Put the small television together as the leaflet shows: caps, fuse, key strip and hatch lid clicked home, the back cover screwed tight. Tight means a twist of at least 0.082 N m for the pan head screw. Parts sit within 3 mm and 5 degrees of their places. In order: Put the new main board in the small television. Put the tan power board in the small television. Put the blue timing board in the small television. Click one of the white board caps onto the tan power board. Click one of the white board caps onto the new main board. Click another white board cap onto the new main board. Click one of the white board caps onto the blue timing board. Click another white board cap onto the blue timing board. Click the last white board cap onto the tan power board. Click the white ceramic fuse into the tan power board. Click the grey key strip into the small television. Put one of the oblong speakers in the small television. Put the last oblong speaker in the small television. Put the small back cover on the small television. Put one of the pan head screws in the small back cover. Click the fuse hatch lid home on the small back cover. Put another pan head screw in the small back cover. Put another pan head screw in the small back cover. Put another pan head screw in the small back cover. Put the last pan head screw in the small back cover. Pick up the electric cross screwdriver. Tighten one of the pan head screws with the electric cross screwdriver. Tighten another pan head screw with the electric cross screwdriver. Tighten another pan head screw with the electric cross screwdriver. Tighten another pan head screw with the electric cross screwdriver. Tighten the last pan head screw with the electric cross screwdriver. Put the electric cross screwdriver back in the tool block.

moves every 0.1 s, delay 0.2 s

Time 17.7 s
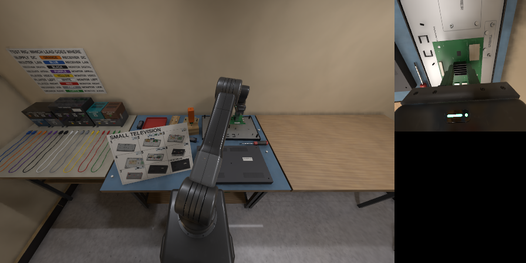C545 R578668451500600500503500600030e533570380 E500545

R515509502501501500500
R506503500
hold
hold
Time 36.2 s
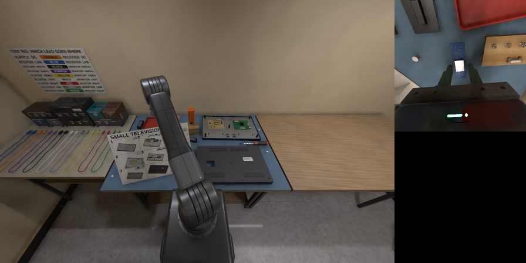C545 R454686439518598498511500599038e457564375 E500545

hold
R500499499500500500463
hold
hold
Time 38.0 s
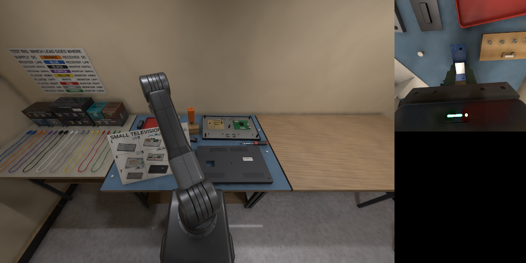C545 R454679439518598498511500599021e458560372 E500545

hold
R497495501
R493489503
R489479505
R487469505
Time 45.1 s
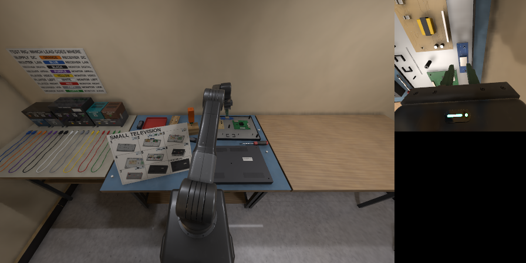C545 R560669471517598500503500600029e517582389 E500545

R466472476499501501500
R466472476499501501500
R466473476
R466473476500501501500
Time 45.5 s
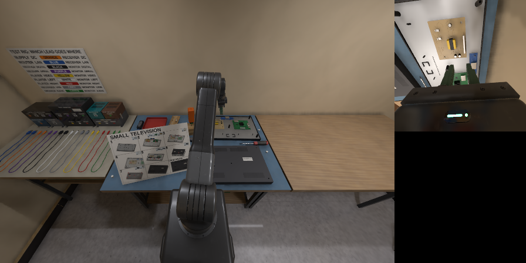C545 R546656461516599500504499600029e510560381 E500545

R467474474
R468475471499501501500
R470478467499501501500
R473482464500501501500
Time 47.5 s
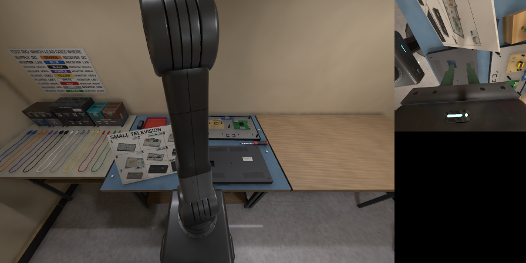C545 R493635374510600499511499599029e491510309 E500545

R455500483499501501500
R453500488
R452500490500501502500
R451499491500501502500
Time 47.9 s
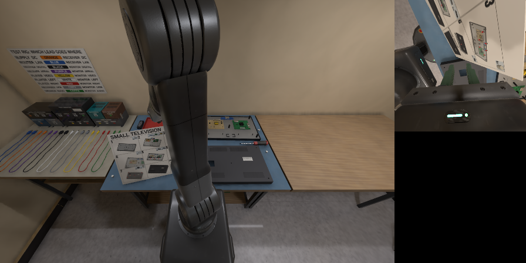C545 R474635364509600499513499599029e488509305 E500545

R451499491
R451500491500501502500
R451500491
R451500491499501502500
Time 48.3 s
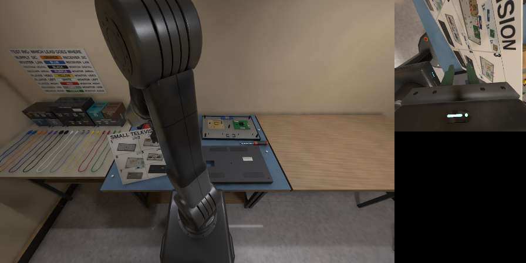C545 R453635360508600500514499599029e481510305 E500545

R451500491
R452499491500501501500
R452499491500501501500
R451500491500501502500
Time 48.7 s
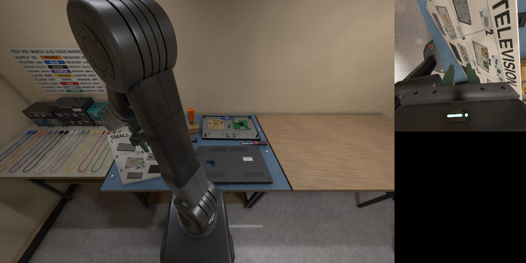C545 R434635356506600499515500599029e474512306 E500545

R452500491500501502500
R453499491500501502500
R452499491
R453500490500501501500
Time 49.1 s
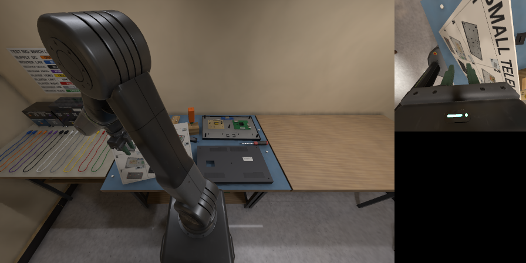C545 R413635352505600500517499599029e463515307 E500545

R454503490500501502500
R455507491
R458515492500501502500
R463525492
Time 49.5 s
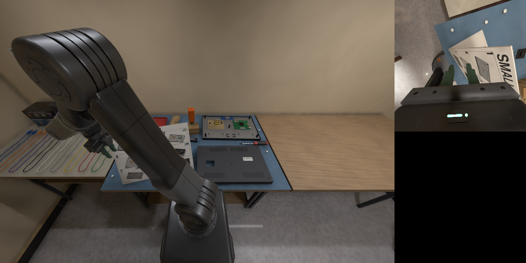C545 R389636348503600500518499598029e447523308 E500545

R472535494500501501500
R482542497500502502500
R492545499
R498546499
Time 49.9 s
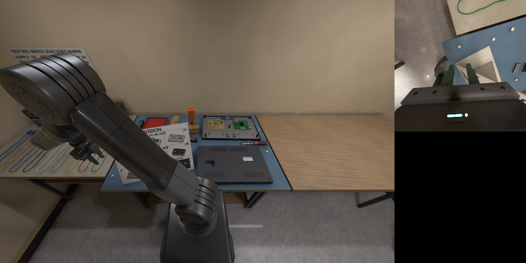C545 R374649345503600500520499598029e433532309 E500545

R500546500500501501500
R501542500
R502531500
R501519500500500501500
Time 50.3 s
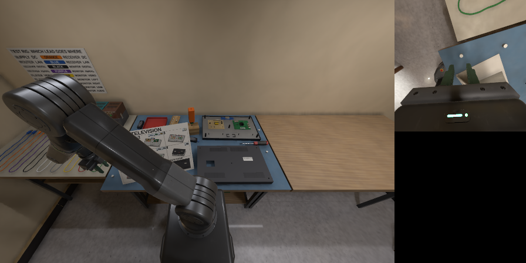C545 R372667345501600500521500598029e425540312 E500545

R501508500
hold
hold
hold
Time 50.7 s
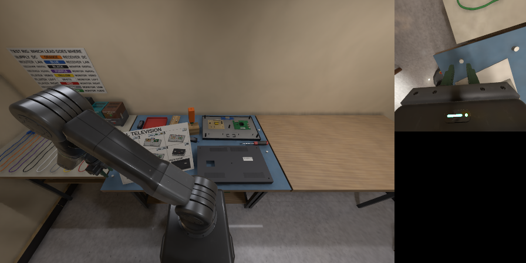C545 R372677345501600500522500598029e420546313 E500545

hold
hold
hold
R502500501
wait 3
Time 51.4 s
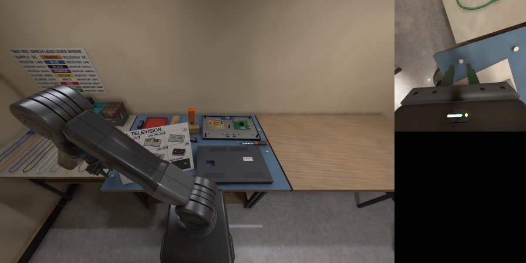C545 R372677345500600500522500598029e420546313 E500545

R501502500
R501507501500501501500
R501514502
R501519501
R500518500
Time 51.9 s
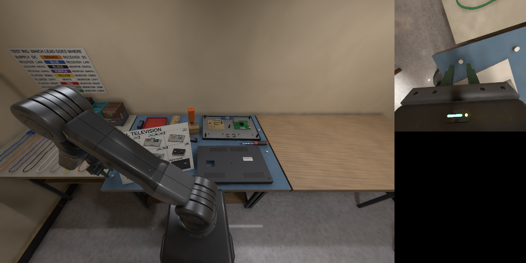C545 R372679345500600500522500598029e420546314 E500545

R500515500
R501509500
R501505500
hold
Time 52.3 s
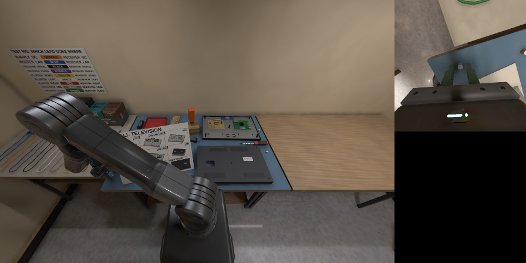C545 R372687346500600500522500597029e416552315 E500545

hold
R501499499500500500471
hold
hold
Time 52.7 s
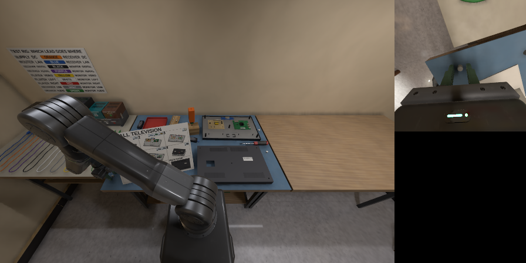C545 R372688346500600500523500597029e415553315 E500545

hold
hold
hold
hold
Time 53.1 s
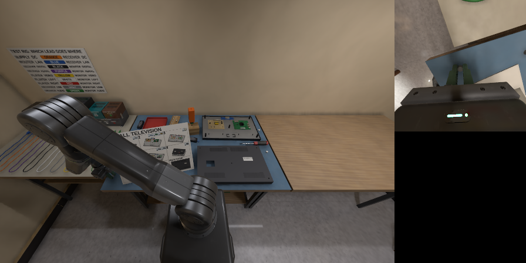C545 R372688346500600500522500597012e415553315 E500545

hold
R501496500
R501491500
R501484500
R501481500
R501483500
R501489500
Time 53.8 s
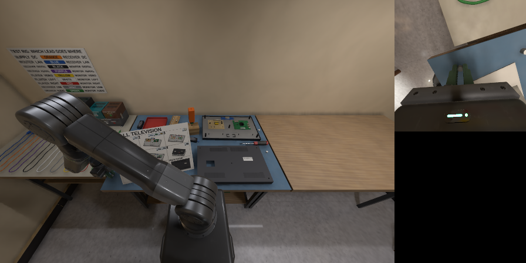C545 R372684346500600500522500597012e417550315 E500545

hold
R501498500
hold
hold
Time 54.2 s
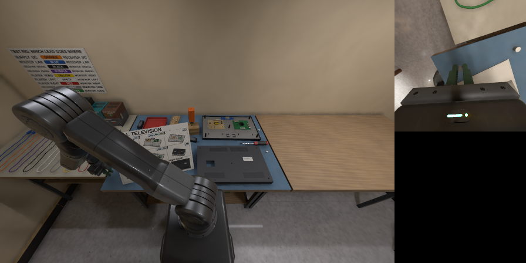C545 R372679346500600500522500597012e419547314 E500545

R497495497
R492488494
R489477492
R489468491
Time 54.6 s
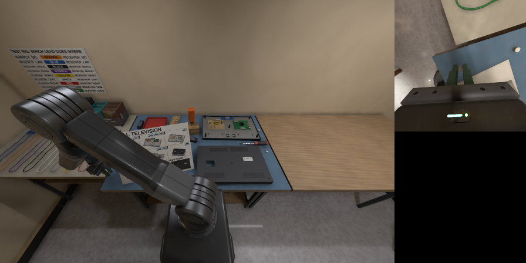C545 R371678345500600500523500597012e419547314 E500545

R493459494
R500455497
R516461500
R532472502
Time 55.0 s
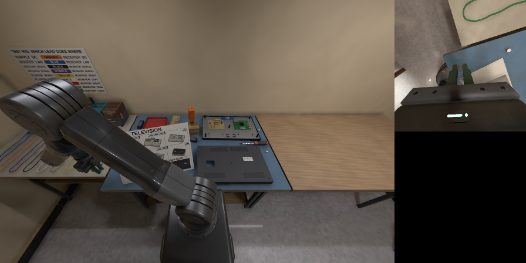C545 R367663342500600500522500597012e424540310 E500545

R542484504500501500500
R547495505
R549500505
R549500504
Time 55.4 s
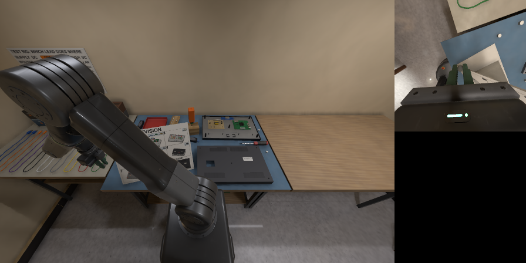C545 R381652343499600500523500597012e437529308 E500545

R549499504
R549499505
R549500505
R550500504500501499500
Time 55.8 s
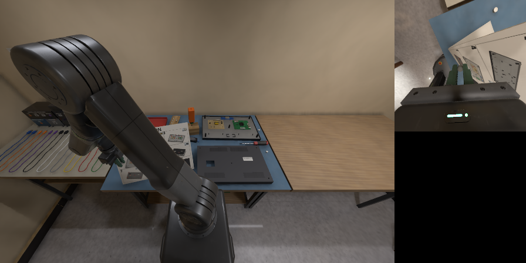C545 R403652345499600500523500597012e448522309 E500545

R549499504
R549499504
R549500505
R549500505
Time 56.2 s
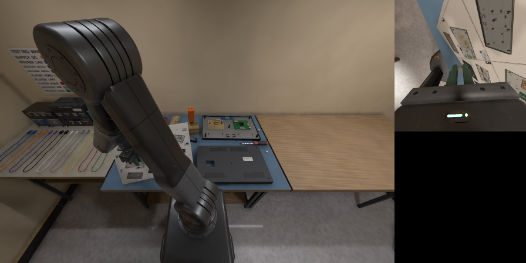C545 R424652347500600500524500597012e459517309 E500545

R549500504
R550499504501501500500
R549499504
R549500505
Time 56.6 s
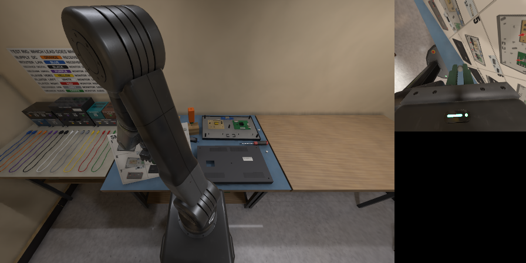C545 R446652348499600500524500597012e470514310 E500545

R549500507500500499500
R548500510
R546500514
R545500519
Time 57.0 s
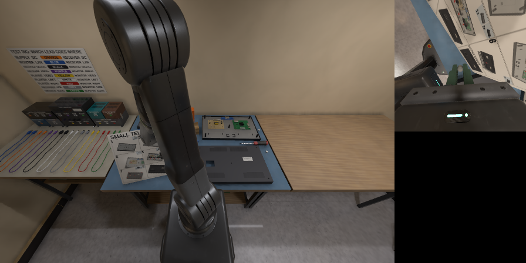C545 R468652351499600500525500597012e479511310 E500545

R542500525500501499500
R539499530
R535499535
R532500538
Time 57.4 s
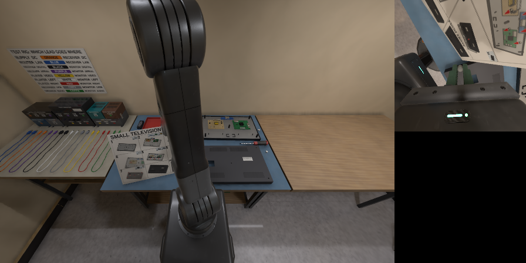C545 R487652360499600499526501597012e486512316 E500545

R530500540
R529500541501501499500
R528500541
R527500541
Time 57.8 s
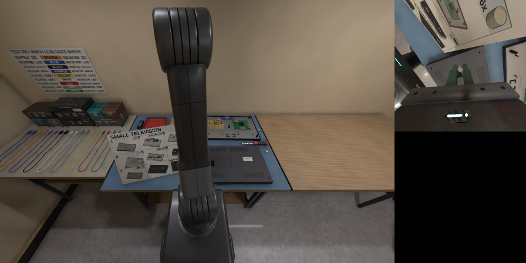C545 R501652376499600499526501597012e492515327 E500545

R527499541
R528499540
R528500539
R528500539
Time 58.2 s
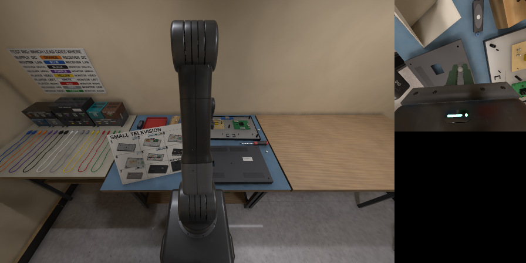C545 R513652394500600500527500596012e497520338 E500545

R527499539500501500500
R527499539
R527500539
R527500539
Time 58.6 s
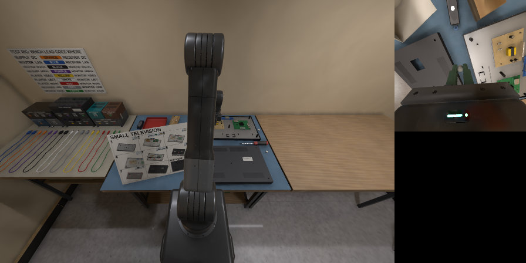C545 R526652412499600499527501596012e503526350 E500545

R527499539
R527501539
R527507538501501500500
R525514536
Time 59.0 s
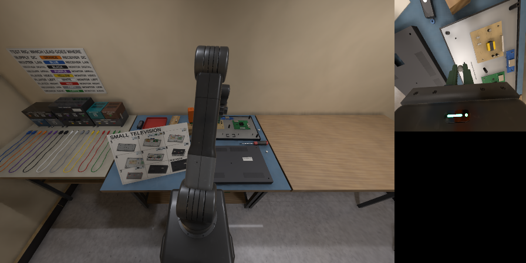C545 R538652429499600499528501596012e510536360 E500545

R521524530
R516534524
R510538515501501499500
R505537507
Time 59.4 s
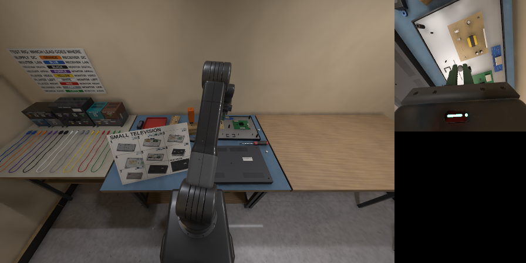C545 R549661444499600499528501596012e516550372 E500545

R501528502
R500518499
R499508499
R499502499
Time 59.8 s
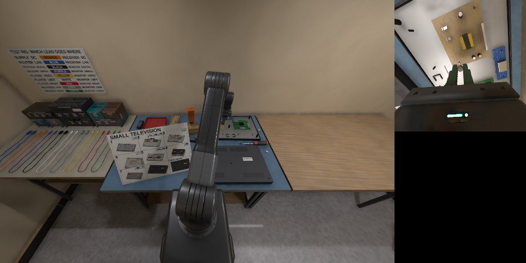C545 R551676447500600500529500596012e519562380 E500545

hold
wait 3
R498499498
hold
hold
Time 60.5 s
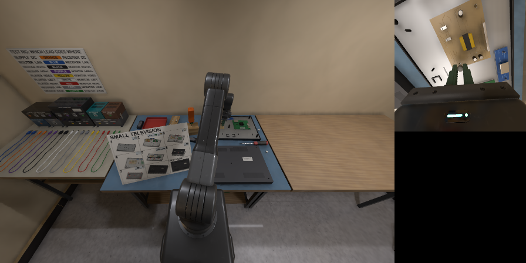C545 R551677448500600500529500596012e519563380 E500545

hold
R500502499
R501506499
R501508499
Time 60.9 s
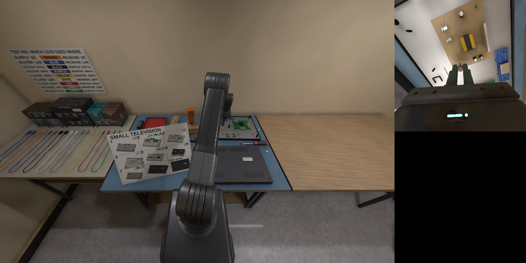C545 R551677447500600500529500596012e519563380 E500545

R500508498
R499507498
R499507499
R500507499
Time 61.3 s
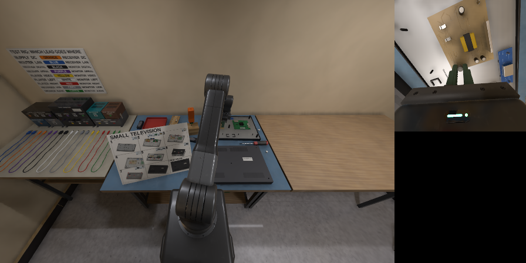C545 R551681447500600500529500596012e519565381 E500545

R500506499
R500506499
hold
R500504499
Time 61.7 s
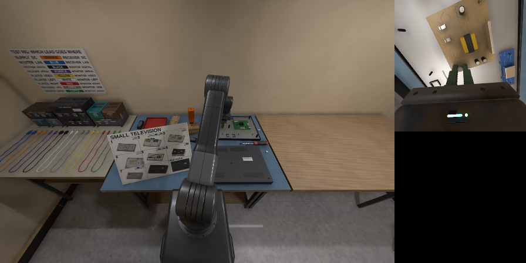C545 R551683448500600500529500596013e520566382 E500545

R500502499
R500500499
R500499499
hold
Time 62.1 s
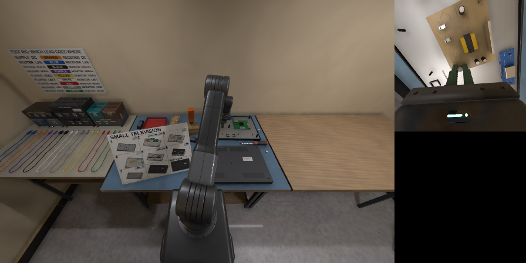C545 R551682447500600500529500596012e520566382 E500545

R500498499
hold
hold
R500498499500500500515
R500498499500500500513
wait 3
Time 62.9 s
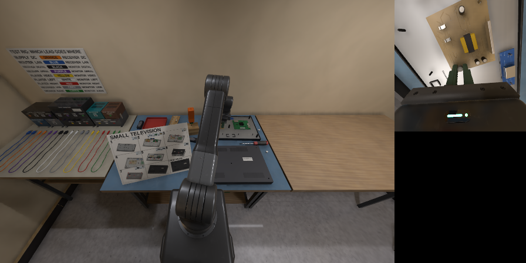C545 R551682447499600500529500596012e520566382 E500545

hold
R499500499
hold
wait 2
R499493499
